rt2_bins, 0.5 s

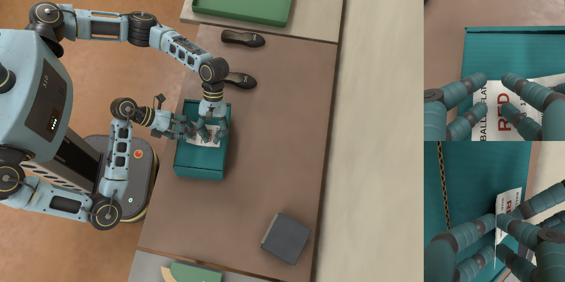R 485 16 128, 79 -2 -61, 61 2 79, 0, tips 18 -4 131, 19 8 130, -19 7 130, -19 -5 130. L 564 2 129, -1 -64 -77, -100 4 -3, 14, tips 19 15 131, 19 -15 131, -19 -15 131, -19 14 131. Base. Camera 643 -378 1158, -7 33 -94, 100 9 -4

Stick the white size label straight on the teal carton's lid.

0 129 128 130 133 129 127 210 128 110 130 128 147 131 128 146 131 128 110 130 128 128 129 128 128 128 223 128 128 128 128 128 128 128 128 128 128 128 128 128 128 128
